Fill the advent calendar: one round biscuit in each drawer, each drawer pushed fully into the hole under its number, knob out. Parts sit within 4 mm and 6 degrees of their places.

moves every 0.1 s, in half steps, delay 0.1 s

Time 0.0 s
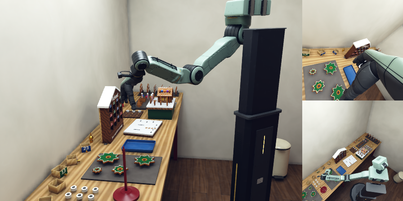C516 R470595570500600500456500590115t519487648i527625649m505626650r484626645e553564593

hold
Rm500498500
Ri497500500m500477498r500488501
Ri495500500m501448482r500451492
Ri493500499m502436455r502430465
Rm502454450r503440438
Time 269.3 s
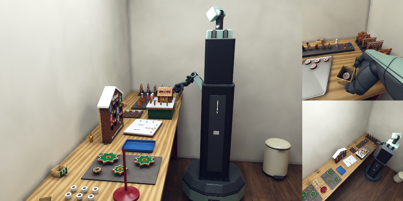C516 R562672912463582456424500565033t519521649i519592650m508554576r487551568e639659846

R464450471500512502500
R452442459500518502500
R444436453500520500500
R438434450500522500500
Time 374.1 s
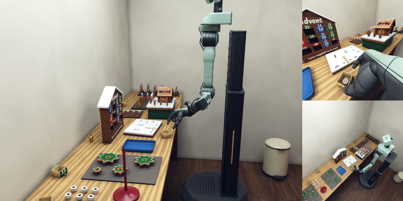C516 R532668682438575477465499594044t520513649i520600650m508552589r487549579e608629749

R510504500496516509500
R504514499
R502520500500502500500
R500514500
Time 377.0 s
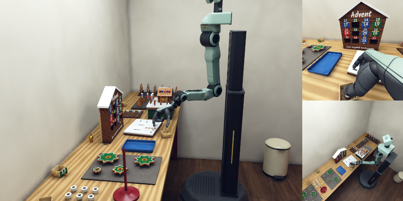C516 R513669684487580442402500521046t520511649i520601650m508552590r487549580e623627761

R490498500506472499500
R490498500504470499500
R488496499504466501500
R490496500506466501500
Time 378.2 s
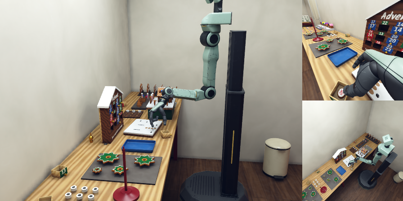C516 R509667683517585450406499467046t520511649i520601650m508552590r487549580e609629751

hold
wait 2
R498500500502494500500
R496500499502488500500
R496498499502484500500
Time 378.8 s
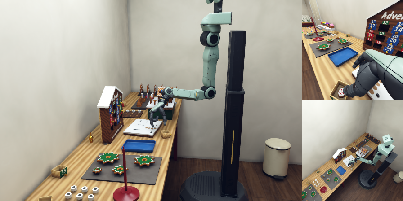C516 R510667683518585450406500466046t520511649i520601650m508552590r487549580e608629751

R495498497502480500500
R495498497504472501500
R495496497506466501500
R495496497503466503500
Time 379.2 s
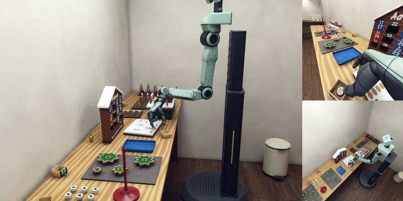C516 R509667683525586456413500451046t520511649i520601650m508552590r487549580e602629749

R495496495503466503500
R495496495503464503500
R497496495503464503500
R497496495503466503500
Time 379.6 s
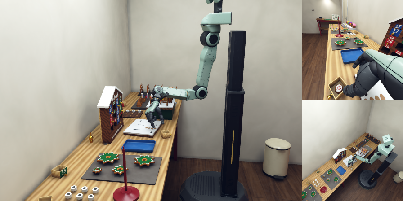C516 R508666682533588466430500429046t520511649i520601650m508552590r487549580e590627746

R497496495503466503500
R499496496503464505500
R501496494503464505500
R503496495501466502500
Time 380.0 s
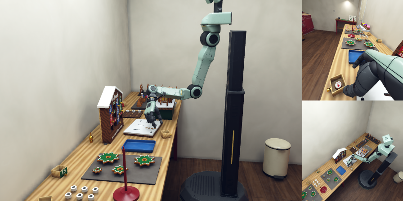C516 R508666682538590479452500412046t520511649i520601650m508552590r487549580e580624744

R506496493501466502500
R508496494503466505500
R508494494501466504500
R512494493501464504500
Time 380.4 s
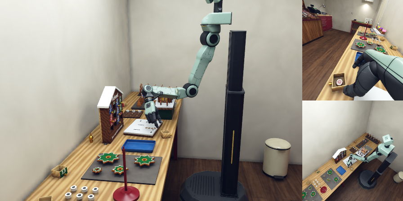C516 R509665681539591491477500403046t520511649i520601650m508552590r487549580e572621740

R516494492501464504500
R523494491501466504500
R529494491499466504500
R531496491499470504500
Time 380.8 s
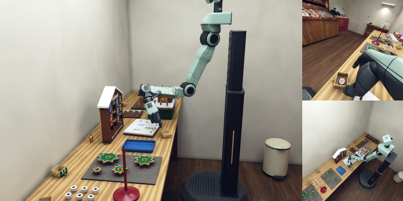C516 R513664680537593502504500400046t520511649i520601650m508552590r487549580e567619737

R527500492499474504500
R517512496500482502500
R507522498500490500500
R502524499
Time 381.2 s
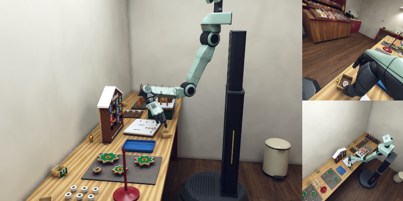C516 R519665678533594508524500403046t520511649i520601650m508552590r487549580e567618734

R500522500
R502514500
hold
R500500500
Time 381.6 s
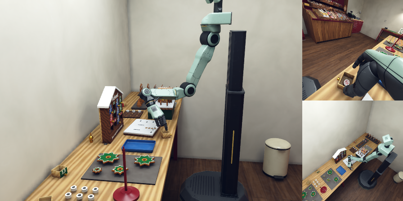C516 R519669678533594509526500403046t520511649i520601650m508552590r487549580e567618734

hold
hold
R500506502
R501512502
R501524502
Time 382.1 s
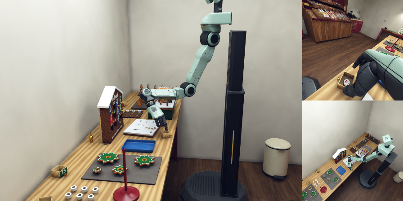C516 R519670678533594509526500403046t520511649i520601650m508552590r487549580e567618734

R501534504500500502500
R501538504
R500538502
R500528500
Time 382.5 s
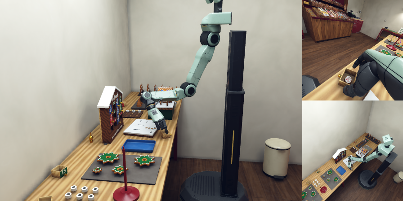C516 R519677679533594509526500403046t520511649i520601650m508552590r487549580e567619734

R500516500
hold
hold
R500500500t500502500i500498500
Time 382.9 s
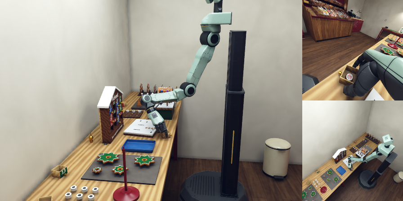C516 R519681679533594509526500403046t520511649i520601650m508552590r487549580e567618734

Rt500505500i500495500
Rt500509500i500492500
Rt500510500i500490500
Rt500501500i500499500
Rt500505499i501495499m500500498r500500499
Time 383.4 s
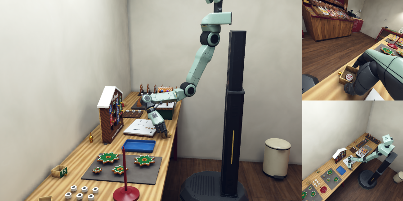C516 R519681679533594509526500403035t520519649i520594650m508552590r487549580e567618734

Rt500510498i501489498m500499496r500500496
Rt501515498i502485498
Rm500500496r500500496
Rt501515498i501485498m500500496r500500497
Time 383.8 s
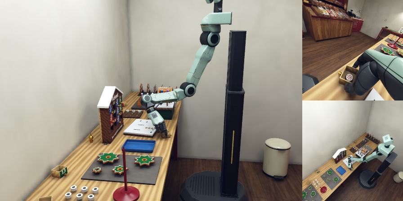C516 R519681679533594509526500403033t519520648i520592649m508551586r487549577e567618734

Ri501485498m500500496r500500497
Rm500500496r500500497
Rm500500496r500501497
R500498500
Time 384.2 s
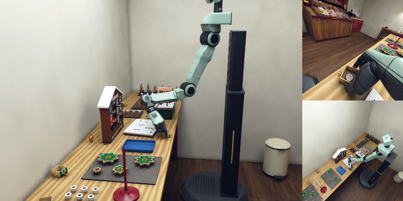C516 R519681679533594509526500403033t520520648i519592650m508552582r487549573e567618734

R500492500m500501497r500501497
R500484500
R500470500
R500458500m500501498r500501498
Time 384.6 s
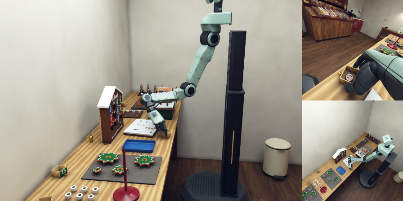C516 R519679679533594509526500403033t519520648i519592650m508553578r487550569e567618734

R500456500500502500500
R501460502500506498500
R501474504500510498500
R501486504500516500500
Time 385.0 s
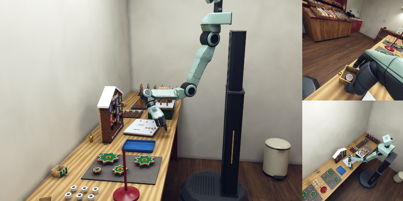C516 R519670679533594508523500403034t519520648i519592650m508554576r487551567e568619735

R499492506500522500500
R498492508500526500500
R500490508500530498500
R500486508500530500500
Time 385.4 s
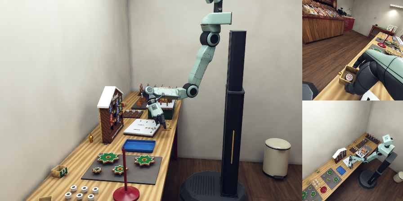C516 R519667680533594503508500400034t519520648i519592650m508554576r487551567e573621738

R500486508500526500500
R501490506500522500500
R499502504500514500500
R501514502500508500500
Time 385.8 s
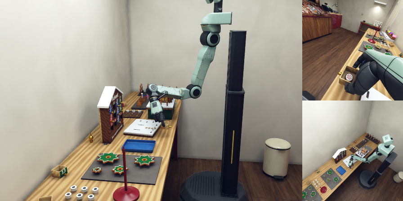C516 R519665681533594496487500401034t519520648i519592650m508554576r487551567e580624741

R500518500
R500516500
R500510500
hold
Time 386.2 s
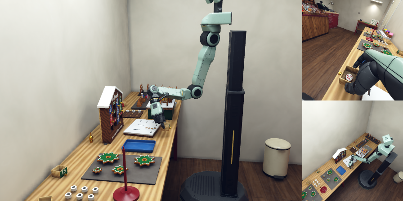C516 R519668682533594494483500401034t519520648i519592650m508554576r487551567e581625742

hold
hold
R502506500
R500514500500500498500
R500526498
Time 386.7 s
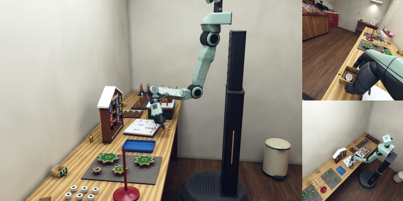C516 R519669682533594494483500401034t519520648i519592650m508554576r487551567e582625742

R500536498500500498500
R502540500
R500538500
R500528500500500500500
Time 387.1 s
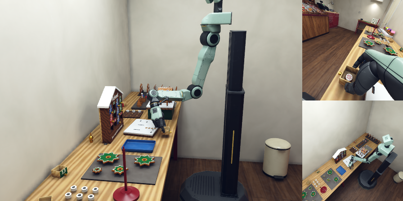C516 R519676681535594495484501401034t519520648i519592650m508554576r487551567e581625742

R500518500t501512499i501489499r500501500
Rt500504500i500496500r500501500
Rt500499500i500501500r500499500
Rr500499500
